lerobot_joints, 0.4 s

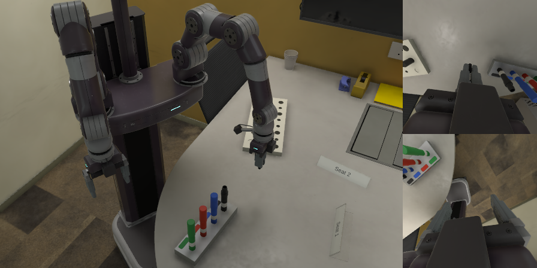R joints 15 3 30 117 0 30 -14, 342 -263 318, 0 0 -100, 0 -100 0, 94. L joints 11 26 45 90 -2 19 16, 408 262 177, 0 1 -100, 43 -90 -1, 8. Torso joints 812. Base. Camera 1148 -443 1184, -64 40 -65, 54 84 -1
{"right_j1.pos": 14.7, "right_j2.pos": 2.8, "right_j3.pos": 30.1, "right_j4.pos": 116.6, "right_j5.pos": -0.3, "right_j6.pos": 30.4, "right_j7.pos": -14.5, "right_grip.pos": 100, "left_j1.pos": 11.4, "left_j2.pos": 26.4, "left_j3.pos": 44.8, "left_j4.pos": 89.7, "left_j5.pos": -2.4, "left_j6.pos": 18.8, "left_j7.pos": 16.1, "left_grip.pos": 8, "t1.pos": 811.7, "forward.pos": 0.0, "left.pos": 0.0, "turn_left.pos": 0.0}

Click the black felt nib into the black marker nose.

{"right_j1.pos": 14.8, "right_j2.pos": 2.8, "right_j3.pos": 30.1, "right_j4.pos": 116.7, "right_j5.pos": -0.1, "right_j6.pos": 30.4, "right_j7.pos": -14.7, "right_grip.pos": 100, "left_j1.pos": -4.4, "left_j2.pos": 25.5, "left_j3.pos": 42.5, "left_j4.pos": 89.3, "left_j5.pos": -0.6, "left_j6.pos": 22.8, "left_j7.pos": 22.8, "left_grip.pos": 0, "t1.pos": 811.7, "forward.pos": 0.0, "left.pos": 0.1, "turn_left.pos": 0.0}
